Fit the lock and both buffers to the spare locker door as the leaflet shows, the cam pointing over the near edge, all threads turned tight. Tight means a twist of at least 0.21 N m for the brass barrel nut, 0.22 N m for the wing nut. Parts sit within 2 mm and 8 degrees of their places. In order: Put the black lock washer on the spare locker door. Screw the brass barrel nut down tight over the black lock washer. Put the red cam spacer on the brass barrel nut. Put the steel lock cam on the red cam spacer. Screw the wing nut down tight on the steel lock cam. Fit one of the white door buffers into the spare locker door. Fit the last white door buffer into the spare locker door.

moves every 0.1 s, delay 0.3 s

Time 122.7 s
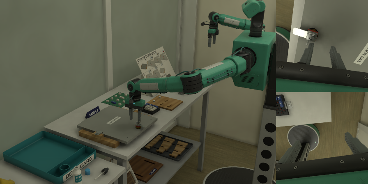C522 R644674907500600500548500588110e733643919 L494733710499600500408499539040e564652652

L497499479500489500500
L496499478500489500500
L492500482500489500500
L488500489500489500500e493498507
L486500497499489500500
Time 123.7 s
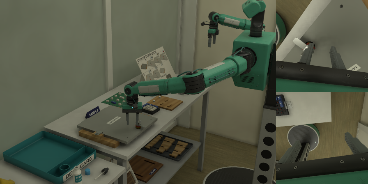C522 R644674907500600500548500588110e733643920 L488733699500600500400500500041e565652651

L505499514500489500500
L511499508500489500500
L515499503501489500500
L517499500501489500500
L516499493500489500500
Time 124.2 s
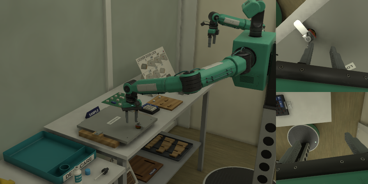C522 R644674908500600500548500588110e733643919 L488733706500600499402500480040e562652655

L513499486500489500500
L511499481500489500500
L510499479500489500500
L504499480500489500500
L497499485500489500500
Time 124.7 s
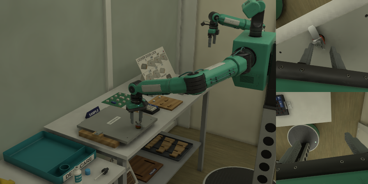C522 R644674908500600500548500588110e734643919 L496733702500600500409500458041e568651648

L491500489500489500500
L488500491500489500500
L487499498500489500500
L488499506500489500500
L489499511500489501500
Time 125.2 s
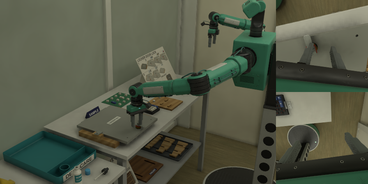C522 R644674907500600500548500588110e733643920 L493733694500600500420500440041e570651646

L489499512500489501500
L496499513500489500500
L504499512500488500500
L511499511500488501500
L514499510500489501500e500496499
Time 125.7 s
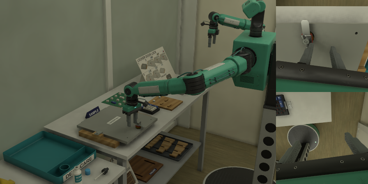C522 R644674907500600500548500588110e733643920 L488734699500600500434500425041e565653651

L517499504500489500500
L519498497501489500500
L521499491501489500500
L521499489500489500500
L515499487500489499500
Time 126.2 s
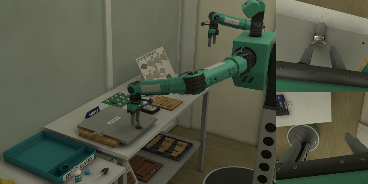C522 R644674907500600500548500588110e733643919 L494734702499600500450499414040e566651650

L507499486500489499500
L500500485500489500500
L497500485500489500500
L492499489500489500500
L487499495500489500500
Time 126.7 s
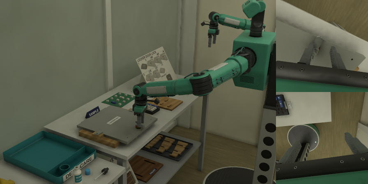C522 R644674907500600500548500588110e733643920 L500734696500600500471500404041e573650642

L484499501500489500500
L484499503500489500500
L489499507500489501500
L496499511500489501500
L501499514500489500500
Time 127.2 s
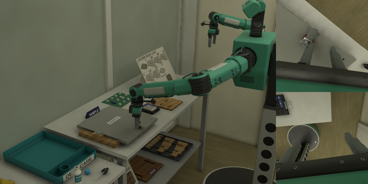C522 R644674907500600500548500588110e733643920 L495734693500600500489500401041e571651644

L505499516500489500500
L511499514500489500500
L517499509500489500500
L518499505500489500500
L515499504500489500500
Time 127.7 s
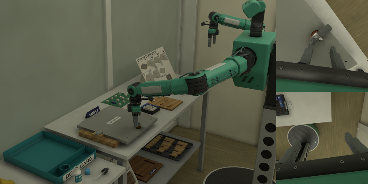C522 R644674907500600500548500588110e733643919 L494734700500600500512500401040e568652648

L505498505500493500500
L495499507
L493500505
hold
L501498500
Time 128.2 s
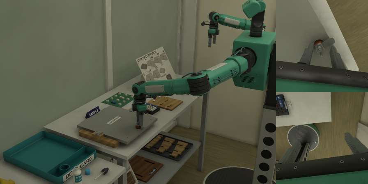C522 R645674907500600500548500588110e734643919 L499734703500600500526500403041e570651646

hold
hold
hold
L500500499500500500476
L500500499500502500500
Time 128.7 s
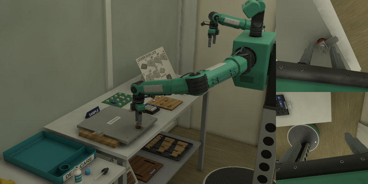C522 R644674907500600500548500588110e733643920 L498734703500600500526500403041e568652647

L500500499500517500500
L501499500500533500500e499497501
L501499500500545500500
L501499500500552500500
L501499500500556500500
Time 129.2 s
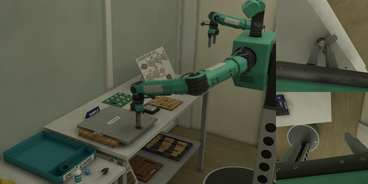C522 R644674907500600500548500588110e733643920 L497734703500600500509500400017e568652647

L501499500500556500500
L501499500500556500500e499498501
L501499500500554500500
L501499500500545500500
L501499500500536500500
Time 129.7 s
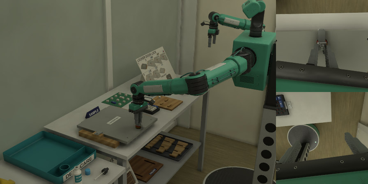C522 R644674907500600500548500588110e733643920 L497734703500600500417500445017e568651647

L501499500500532500500
L501499500500530500500
L501499500500530500500
L501499500500530500500
L501499500500530500500e499497501
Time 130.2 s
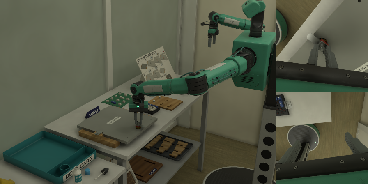C522 R644674907500600500548500588110e733643920 L497734703500600500401500512017e568652647

L501499500500529500500
L501499500500522500500
L501499500500515500500
L501499500500499500500
hold
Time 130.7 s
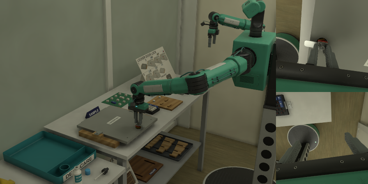C522 R644674907500600500548500588110e733643920 L497734703500600500419500558018e568651647

hold
hold
hold
L501499500500513500500
L501499500500524500500
L501499499500519500500
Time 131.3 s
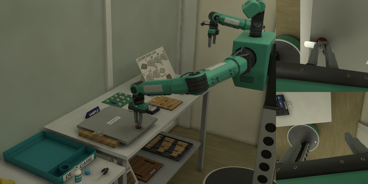C522 R644674907500600500548500588110e733643920 L497734703500600500418500557017e568651648

hold
L501499499500502500497
hold
hold
hold
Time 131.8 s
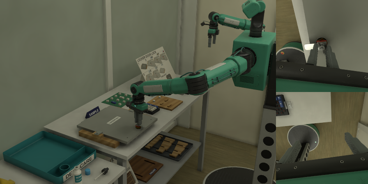C522 R644674907500600500548500588110e733643920 L497734703500600500433500574019e568651648

hold
L501499500500501501522
hold
L501499499500501500500
hold
L501495500
L501488501
L502478505500500500487
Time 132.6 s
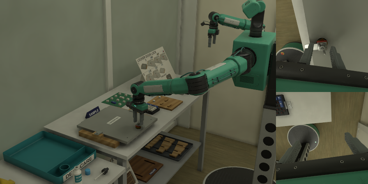C522 R644674907500600500548500588110e733643920 L497734703500600500433500575041e568651647

L505468513
L509469528
L513481545e486496515
L516494557e479496523
L517502561
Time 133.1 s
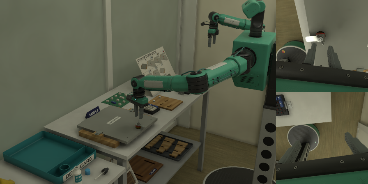C522 R644674907500600500548500588110e733643920 L499722709500600500434500575028e568649647

L517505562
L517506562501501500500
L517506561
L517506560
L517505561
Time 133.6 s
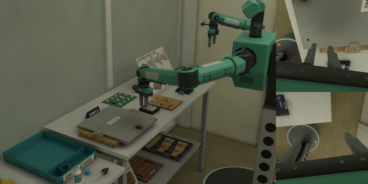C522 R644674908500600500548500588110e733644920 L507723738500600500434500575028e559649659

L517506561500501500500e479502549
L517506561
L517505561
L517505560
L517505560
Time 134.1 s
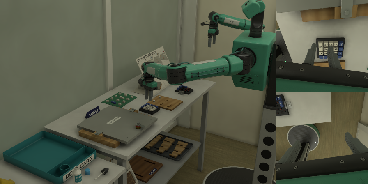C522 R644674908500600500548500588110e733644920 L518726774500600499435500576028e546652687

L516506558
L515507553
L512510540
L507515524
L503515511
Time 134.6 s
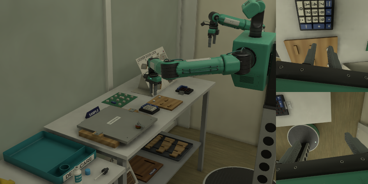C522 R644674908500600500548500588110e733644920 L527730806500600499435500576028e542656715

L501512503501501500500
L501508500
L501505499
L501502499
hold
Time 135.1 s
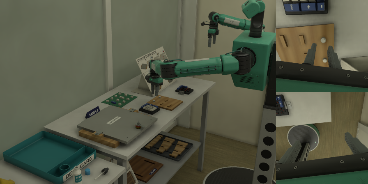C522 R644674908500600500548500588110e733644920 L529737813500600500435500576028e543660723

L500500498
hold
hold
hold
hold
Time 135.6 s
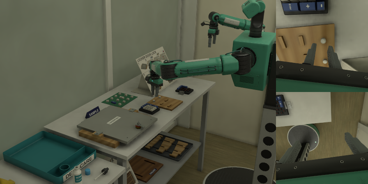C522 R644674908500600500548500588110e733644919 L529738813500600500436500576028e543661723

L500499498
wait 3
L500506499
L499514499
L498519499
L498519499
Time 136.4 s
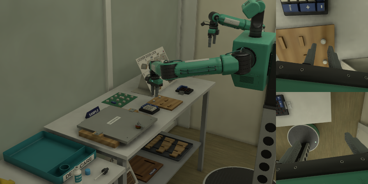C522 R644674908500600500548500588110e733644920 L529738813500600500436500576028e543661723

L499515499
L500511499
L501507499
L501504499
hold
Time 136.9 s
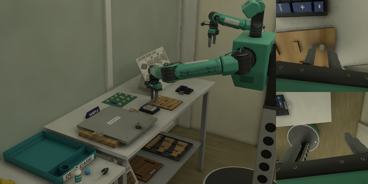C522 R644674908500600500548500588110e733644920 L528748813500600500435500576028e544666725

hold
L501498499500500500480
hold
hold
hold
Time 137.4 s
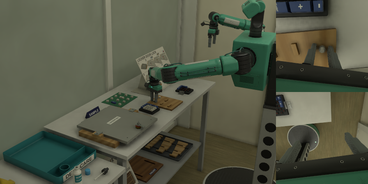C522 R644674908500600500548500588110e733644920 L528749814500600500436500576028e544667725

L500498498
L500493498e499494503
L500487499
L501482499
L501482498
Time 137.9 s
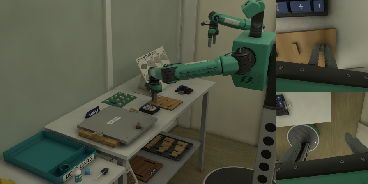C522 R644674908500600500548500588110e733644920 L528748813500600500436500576014e544665725

L500484499
L500488499
L501493499
L501495498
hold
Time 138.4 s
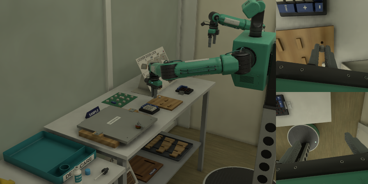C522 R644674908500600500548500588110e734644919 L528740814500600500436500576014e543661724

hold
hold
L500493498
L500485496
L499477486
L498475474
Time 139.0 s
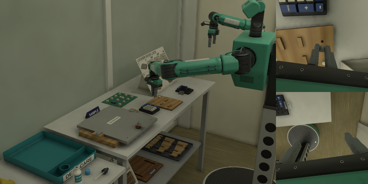C522 R644674908500600500548500588110e734644919 L528739813500600500436500576014e543660723

L496481456
L495489443500499500500
L494494438
L494495437
L494495438
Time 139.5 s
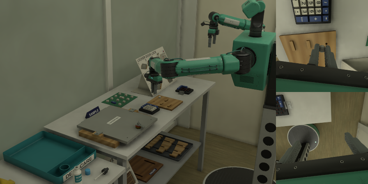C522 R644674908500600500548500588110e733644919 L526729800500600500435500576014e543654705

L494495438e516493449
L494495438500499500500e519492450
L495495437
L495496437
L494495439
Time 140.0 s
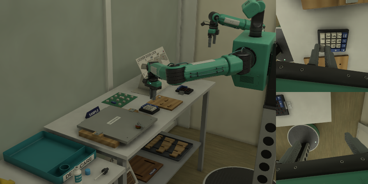C522 R644674908500600500548500588110e734643919 L522726767500600500435499576014e550651675

L495499445
L496503454499499500500
L497510469
L499514483
L500514494
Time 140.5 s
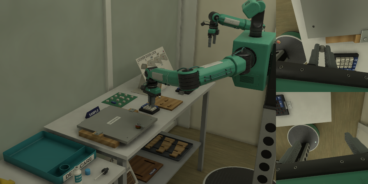C522 R644674907500600500548500588110e733643920 L518725735500600501434499575014e563650653

L500510498
L501505500
L501503500
hold
hold
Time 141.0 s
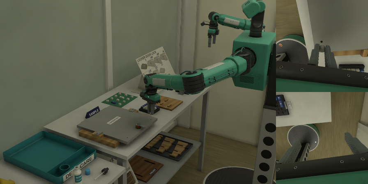C522 R644674907500600500548500588110e733643920 L517732729500600500434500575014e565652651

hold
hold
hold
L501499500
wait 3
L502501500
L502504500
L502505499
L501505499
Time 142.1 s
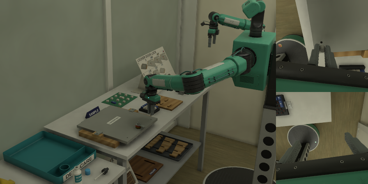C522 R644674907500600500548500588110e733643920 L517732729500600500434500575014e565652652

L501505499
L501505500e498499502
L501504500e498498502
L501504500
L501505499
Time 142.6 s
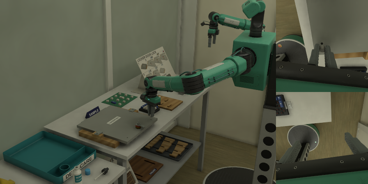C522 R644674907500600500548500588110e733643920 L518735729500600500434500575014e564653652

L501506499
L501505499
L501504500
L501505500
L501505500
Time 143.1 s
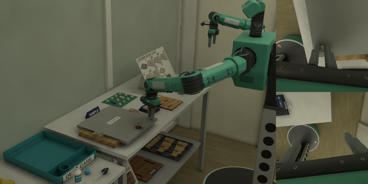C522 R644674907500600500548500588110e733643920 L518738729500600500434500575014e564653653

L501505500
L501505500
L501507499
L501508499
L500500500
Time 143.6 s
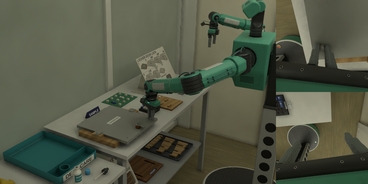C522 R644674907500600500548500588110e733643920 L517741729499600500434500575014e563654653

L501499500
hold
hold
hold
hold
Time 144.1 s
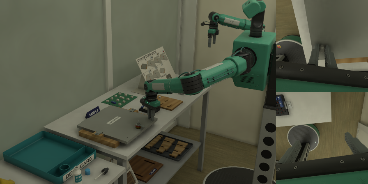C522 R644674907500600500548500588110e733644920 L517741729500600500434500575014e563654653

L501499500500500500510
hold
hold
hold
hold
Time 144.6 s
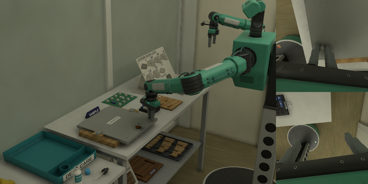C522 R644674907500600500548500588110e733643920 L517741729500600500434500575016e563654653

L501493500
L501484501500500500503
L503473508
L505465518
L508472536
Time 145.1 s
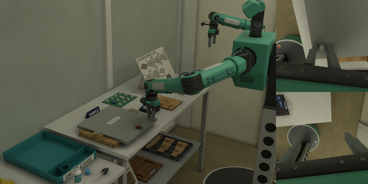C522 R644674907500600500548500588110e733643920 L518739729500600500434500575024e564653653

L511484553
L512495562e471499543
L512500564
L513502564
L514502563501501500500
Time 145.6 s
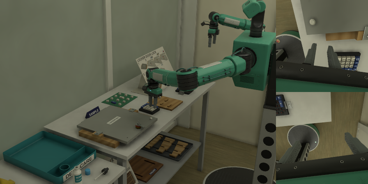C522 R644674907500600500548500588110e733643920 L522727747500600500434500575027e558652660

L514502563
L513502563
L513502563
L513502563e491504562
L513502563e495503563
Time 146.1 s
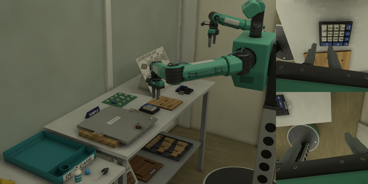C522 R644674907500600500548500588110e733644920 L529728781500600500434500575027e546654688

L513502562
L512503558501501500500
L510504551
L507509536
L505515521
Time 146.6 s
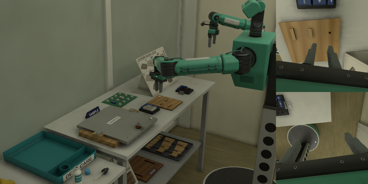C522 R644674908500600500548500588110e734643919 L537730816500600500434500575027e543656720

L502515508
L500511501
L500506499
L501504499
hold
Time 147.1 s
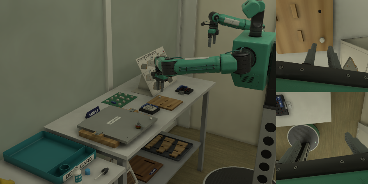C522 R644674908500600500548500588110e733643920 L540736830500600500435500576027e546661738

hold
hold
L500499498
hold
L500499498
L500499497
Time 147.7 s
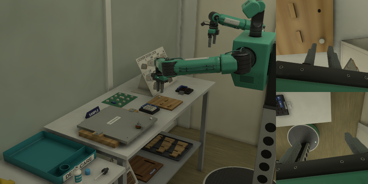C522 R644674908500600500548500588110e734643919 L540738831500600500435500576027e546662738

hold
hold
hold
L500507499
L500515499
L500519499
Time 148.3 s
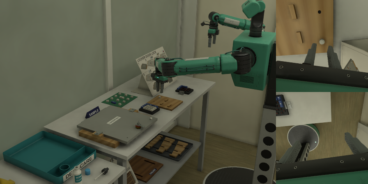C522 R644674908500600500548500588110e733643920 L540738830500600500435500576027e546662738

L500518499
L501516498
L501511498
L500506498
L500504499
